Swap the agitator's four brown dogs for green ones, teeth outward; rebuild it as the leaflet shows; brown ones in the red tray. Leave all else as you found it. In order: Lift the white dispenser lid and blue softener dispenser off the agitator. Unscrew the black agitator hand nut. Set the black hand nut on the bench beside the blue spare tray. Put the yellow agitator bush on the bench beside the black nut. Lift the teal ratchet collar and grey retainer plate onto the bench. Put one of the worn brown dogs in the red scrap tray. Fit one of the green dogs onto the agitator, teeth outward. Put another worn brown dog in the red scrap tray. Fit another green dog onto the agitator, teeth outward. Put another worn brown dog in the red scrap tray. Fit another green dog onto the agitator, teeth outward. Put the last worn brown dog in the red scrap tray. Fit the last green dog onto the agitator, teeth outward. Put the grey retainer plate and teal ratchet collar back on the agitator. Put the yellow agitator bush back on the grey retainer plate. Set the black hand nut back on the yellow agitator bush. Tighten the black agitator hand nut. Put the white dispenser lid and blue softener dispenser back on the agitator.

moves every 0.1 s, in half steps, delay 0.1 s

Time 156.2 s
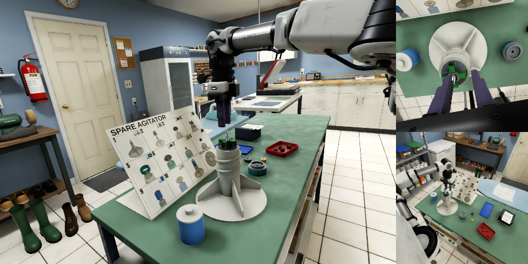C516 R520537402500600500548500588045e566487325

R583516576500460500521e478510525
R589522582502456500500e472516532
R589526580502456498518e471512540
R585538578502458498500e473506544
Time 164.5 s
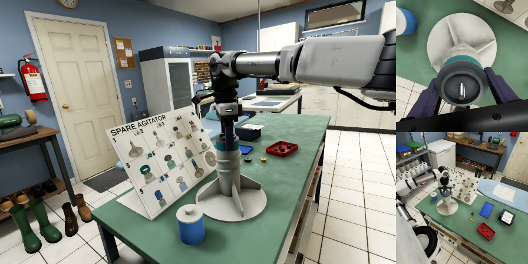C516 R517552393500600500498500600079e566501317

hold
hold
R500496500
R500480500
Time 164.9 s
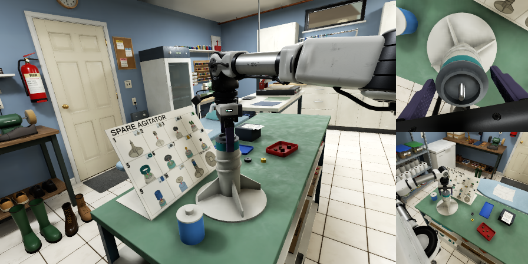C516 R517552393500600500498500600089e566501317

R502462500
R506440506
R511430515500500500493
R524440532
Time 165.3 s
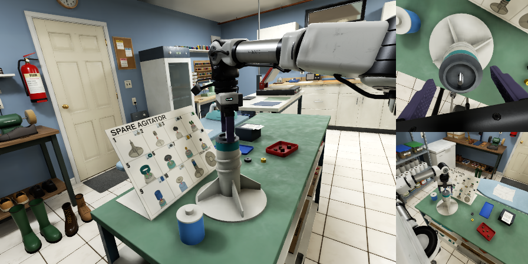C516 R518541394500600500498500600089e567496319

R541460551500500500485
R557482574
R568500589500500500482
R574520593
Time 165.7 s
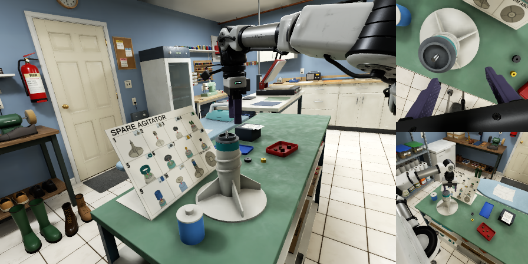C516 R529536408500600500498500600065e564490325

R572536591500500498492
R566556585e464514552
R561572578502500500492
R557586572
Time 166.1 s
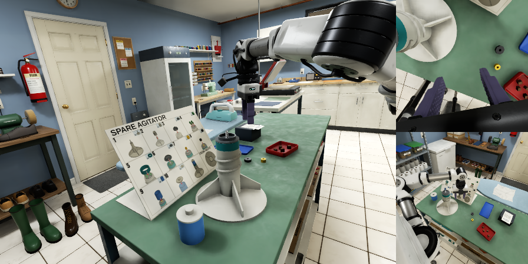C516 R543547426500600500498500600049e557492336

R554590568500500500492
R552592566
R550592565502500500492
R550592565
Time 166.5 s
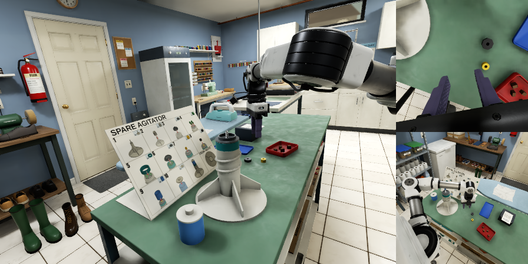C516 R554566439500600499497501600033e550497350

R548592561
R541592551e478548565
R530588536e483552549
R517570521
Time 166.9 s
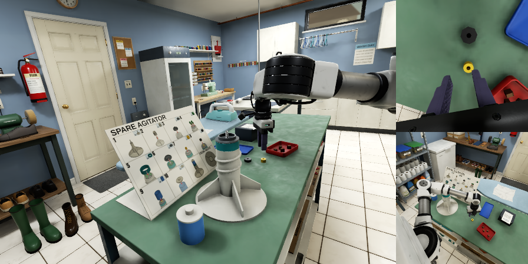C516 R563585450500600500497500600033e545507363

R509548513502500500497
R504524504
hold
hold
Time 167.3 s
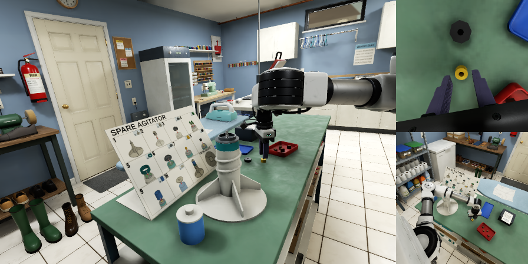C516 R564592451500600500497500600030e545511366

hold
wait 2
R498508500
R498518500
R500520500
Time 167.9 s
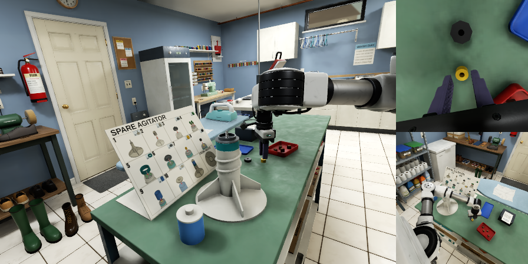C516 R564593451500600500497500600030e545511366

R500516500
hold
hold
hold
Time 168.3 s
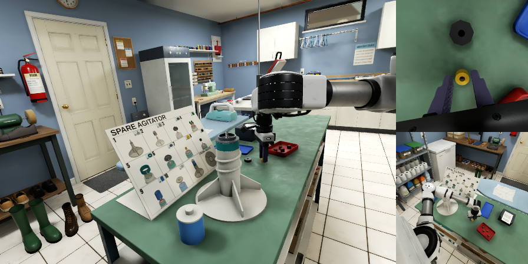C516 R564595451500600500497500600030e544512366

R500500500500500500488
hold
hold
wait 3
R500482500498500498496
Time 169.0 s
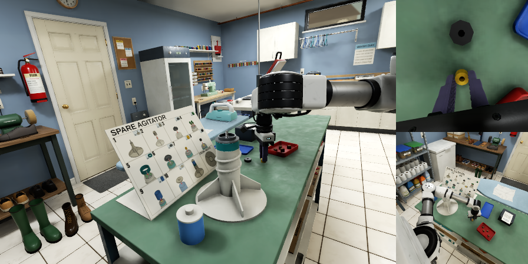C516 R564595451500600500497500600021e544512366

R498460498
R493434489500500500500
R485414479
R472402466
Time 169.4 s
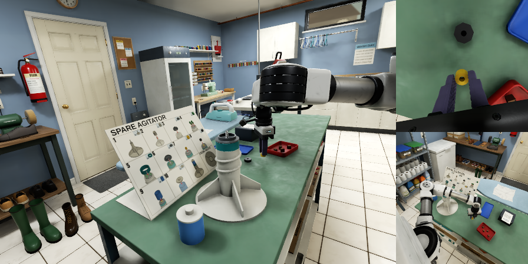C516 R562583449500600500497500600021e546506362

R463402453
R456404443
R454404441e529462432
R452404441e528470438
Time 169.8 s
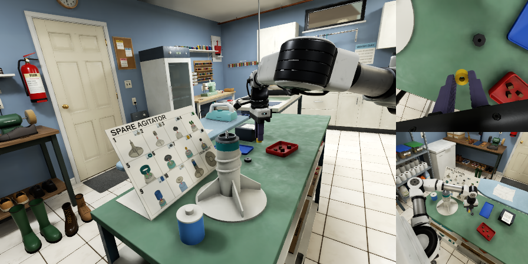C516 R554562439500600501498499600021e551496348

R452406441498500500500
R452406439
R452406439
R448412434
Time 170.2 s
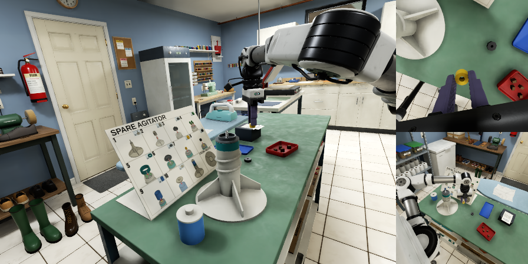C516 R544542426500600500498500600021e558490337

R443424428
R435444417
R430464411
R428482409
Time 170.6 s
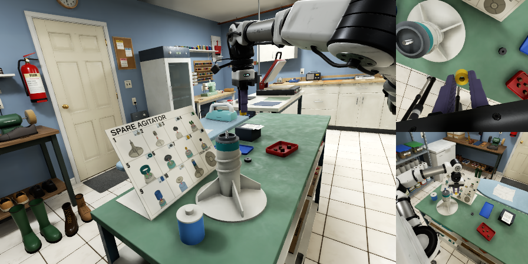C516 R531530410501600500498500600021e564488327

R430494413
R443508428
R457518447
R476528468
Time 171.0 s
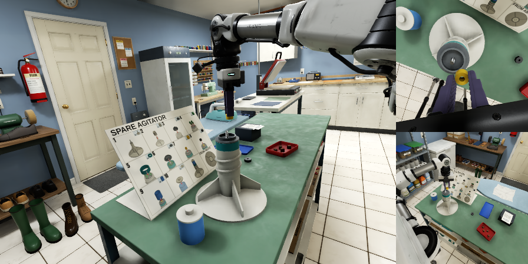C516 R518531395501600500498500600021e567491321

R489534485
R496524496e496518496
hold
hold
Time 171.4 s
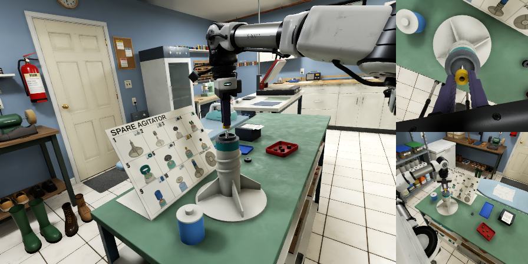C516 R517535392500600500498500600021e567495319

hold
R500508502
R500516502
R500518500
R500516500
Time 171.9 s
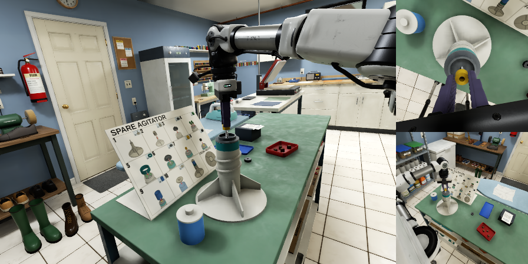C516 R517537393500600500498500600021e567496319

R500520500
R500524500
R500524500
R500518500
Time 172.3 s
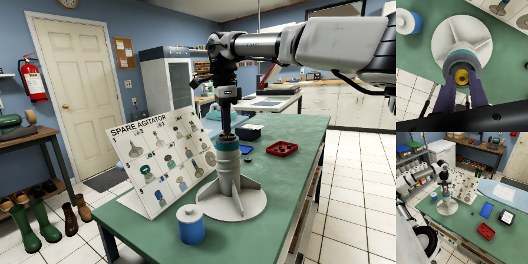C516 R517542393500600500498500600021e566498318

R500510500
hold
hold
R500500500500500500510
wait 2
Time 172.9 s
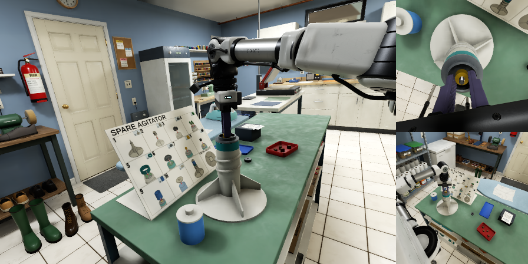C516 R517543393500600500498500600021e566498318

hold
hold
hold
R500498500
R502482504500498500500
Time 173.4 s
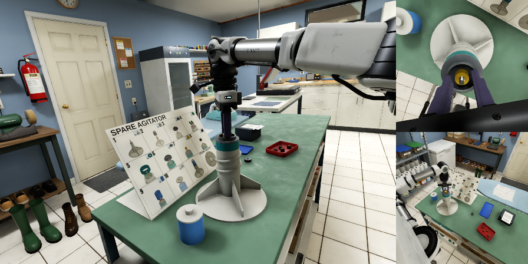C516 R517543393500600500498500600031e566498318

R503466508500496500500
R512464525500488500500
R521474546500478500503
R535492573500466500500
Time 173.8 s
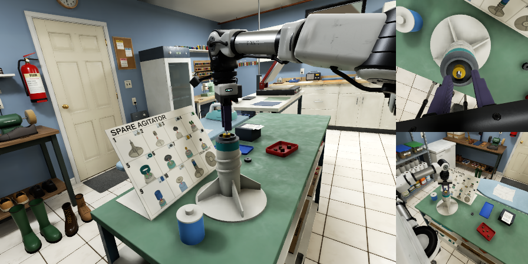C516 R519537396500600500491500600031e566494321

R544506591500456500504
R551514606500450500500
R553516610500448500500e467482570
R555516612502446500500e459506575
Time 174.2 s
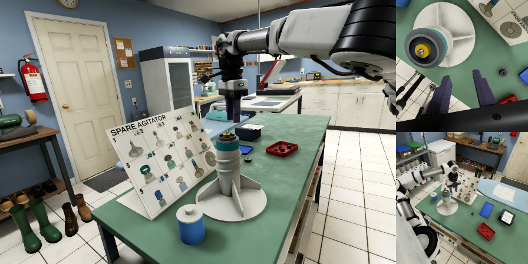C516 R528539415500600499461501592035e560488334

R555518612502444500504e460508582
R555520612502446500500e464506588
R553524608502448500500e466514590
R548540597502452500500e470522584
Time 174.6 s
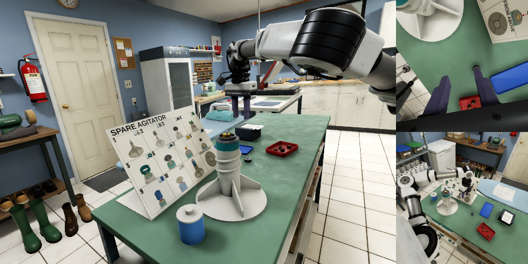C516 R539543439500600500429500570039e552491352

R541564581500460498500
R526588556500472500500
R516606533502482500500
R507618515
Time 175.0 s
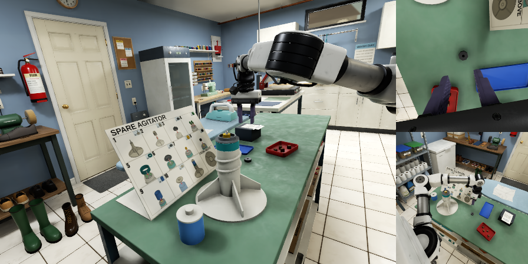C516 R547557454500600499413500550039e548497364

R502622504
R500614500
R500602500e489554507
R500576500e492548503
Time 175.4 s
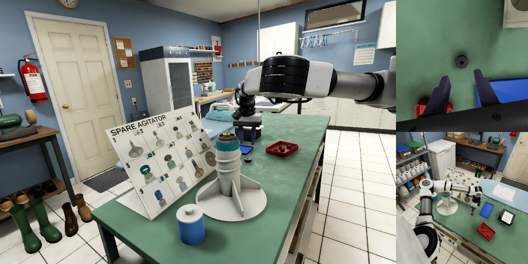C516 R547582455500600500412500548039e545508366

R500552500e496530506
R500526500e498514500
hold
hold
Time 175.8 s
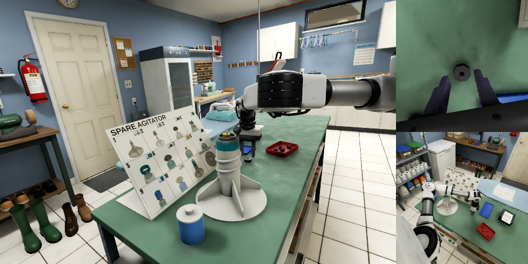C516 R547591455500600500412500548039e544512366

hold
R500514500
R500528500500502500500
R502532500
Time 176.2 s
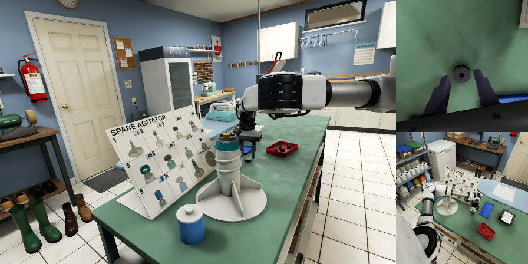C516 R547593455500600500412500548039e544513366

R500522502
R500512500
hold
hold
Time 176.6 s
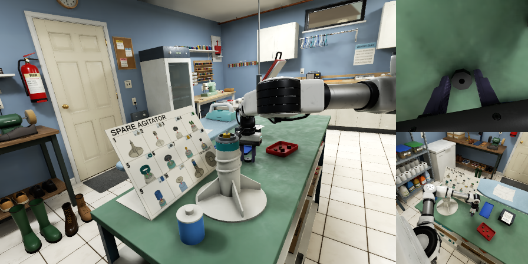C516 R547597455500600500413500549039e544515367

R500500500500500500486
hold
hold
hold
hold
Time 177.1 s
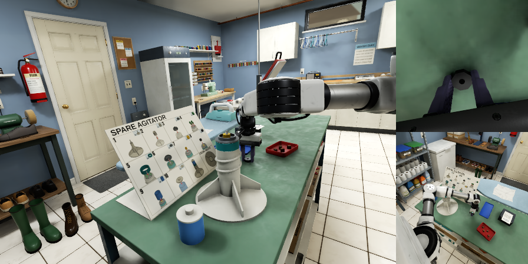C516 R547597455500600500413500549029e544515367

hold
R500500500500500500495
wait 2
R500480500
R500458500
R500428500
R500406500
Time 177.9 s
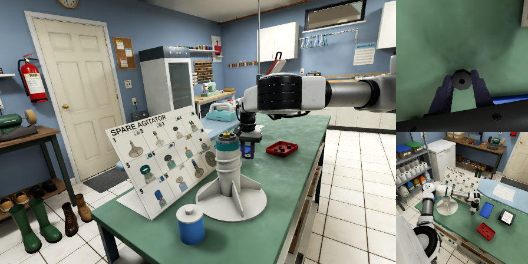C516 R547592455500600500413500549029e544513367

R500388498
R500380500
R500376500
R498378498
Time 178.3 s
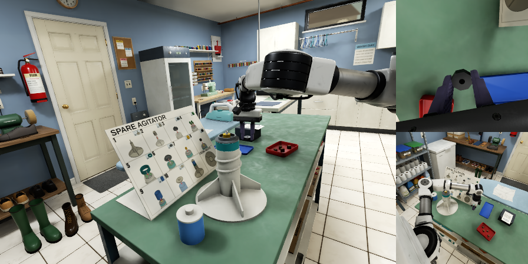C516 R547565455500600500413500549029e547498364

R495380490498498500500e517450491
R489384479498494500500
R481404459500488500500
R468426436500480500500
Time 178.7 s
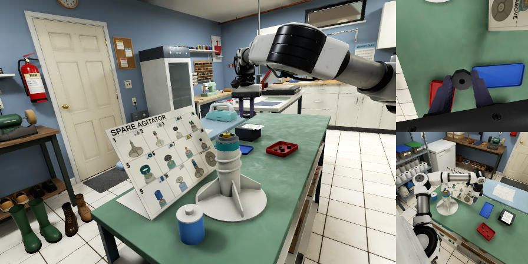C516 R545541450500600500411500545029e551488360

R458452413500474498500
R449472398500470498500
R445486390498468500500
R445490388498466500500e534502416
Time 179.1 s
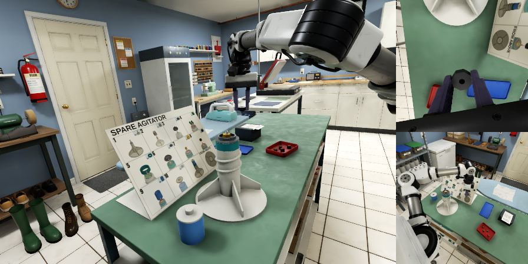C516 R535534430500600500403500526029e557485343

R445490388500466500500e535506420
R445492388500466500500e537506426
R447492390498468500500e538502434
R451494396498470500500e536502446
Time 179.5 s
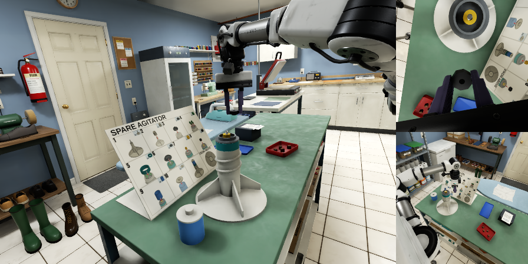C516 R524532407500600500400500501029e565486327

R457502417500476500500e527506458
R468512438500482500500e518508469
R482524465498490500500e509512481
R491532483498494502500
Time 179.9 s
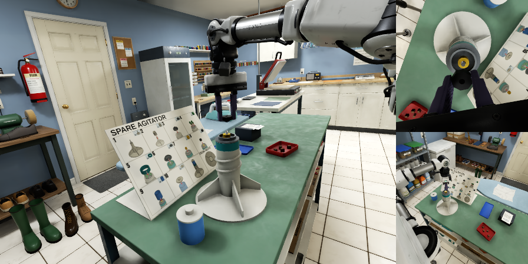C516 R517534393501600500401501488029e569488320

R496524496
R500508498500500500500
hold
hold
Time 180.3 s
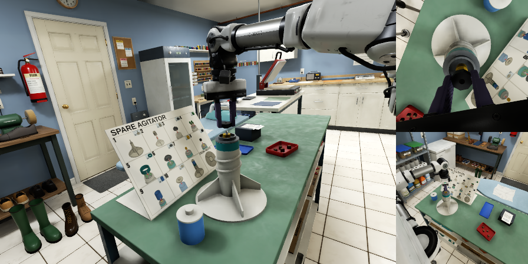C516 R517537393500600500401500487029e569489319

R500508500
R500518500
R500520500
R500514500
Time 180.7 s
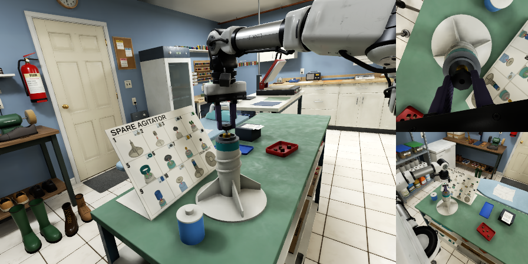C516 R517540393500600500401500487029e569490319

R500508500
hold
hold
R500502500500528500500
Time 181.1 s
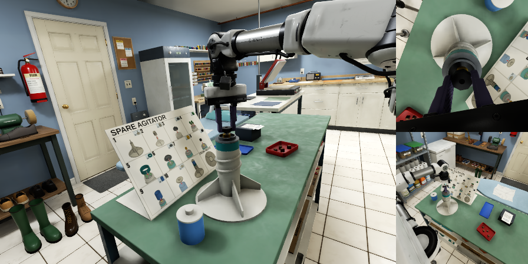C516 R517541393500600500401500487029e569490319

R500502500500560500500
R500502500500588500500
R500502500500608500500
R500502500500616500500
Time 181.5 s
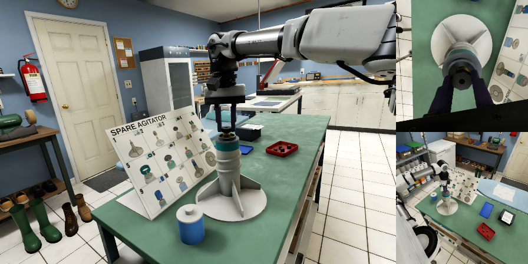C516 R517541393500600500410500543029e567495318

R498502500498618500500e486538499
R498502500498618500500e494512502
R498502500498620500500e500500500
R498502500498620500500
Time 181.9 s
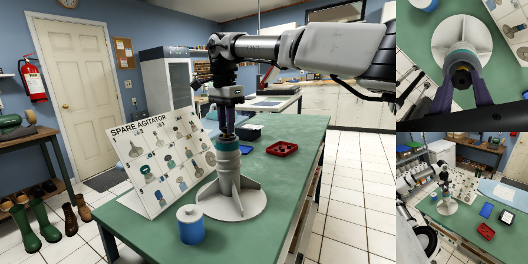C516 R517541393500600500473500596029e566498318

R498502500498618500500e500498500
R498502500498618500500
R498502500498618502500e498506500
R498502500498620502500e502492502
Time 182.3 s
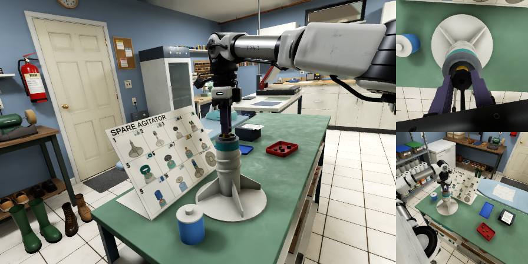C516 R517541393500600500555500584029e566500318

R498502500498618500500
R498502500498618500500e498506500
R498502502498618502500e502492500
R500502502500620502500
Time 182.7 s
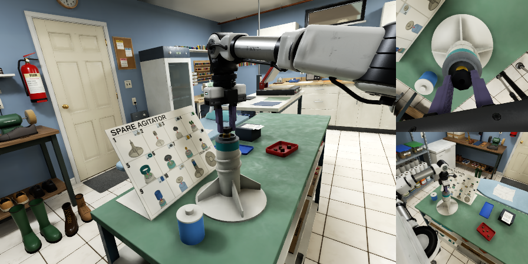C516 R517541393500600500599500514029e566499318

R500502502500620502500e500502500
R500502502498618502500e502494500
R500502500498618502500
R500502500498618500500e500500500
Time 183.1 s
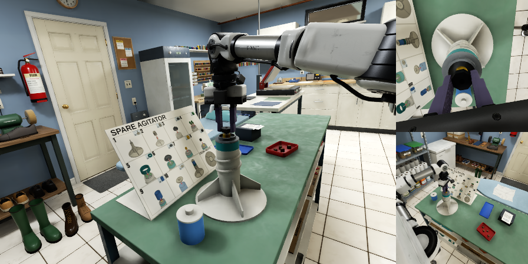C516 R517541393500600500576500435029e566499318

R500502502500620500500e502494500
R500502502500620500500
R500502500498618500500e500500500
R500502500498618500500e502494500
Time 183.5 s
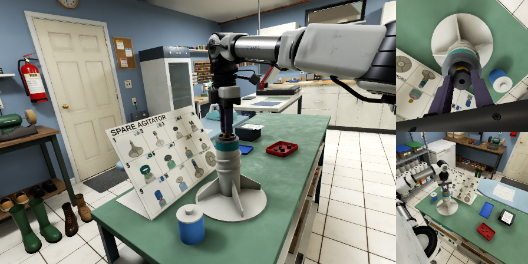C516 R517541393500600500500500400029e566499318

R500502500498616500500
R500502500498600500500
R500502500498578500500
R500502500498544502500
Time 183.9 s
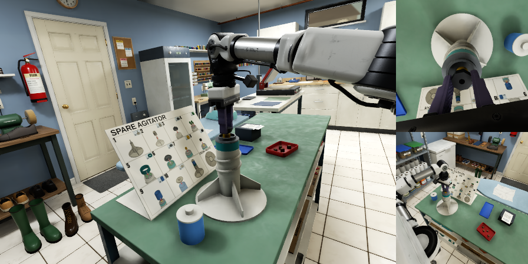C516 R517541393500600501435501424029e565502318

hold
R500502500500502500500
R500502500500500500500
hold
R500502500500500500510
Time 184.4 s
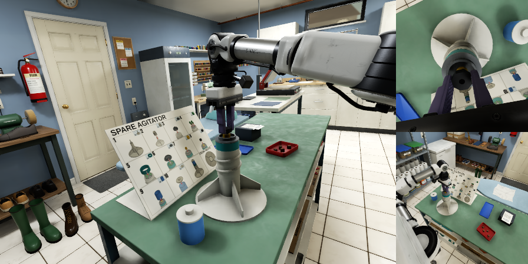C516 R517541393500600500429500430029e565502318

R500502500500498500508
hold
hold
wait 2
R500498500500494500500
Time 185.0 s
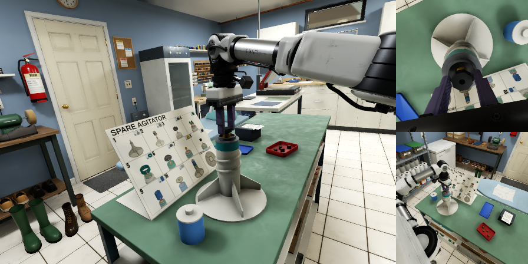C516 R517541393500600500429500429037e565502318

R500498500500468500500
R500500500500436500500
R500500500500406500500
R500500500500386500500e512466501
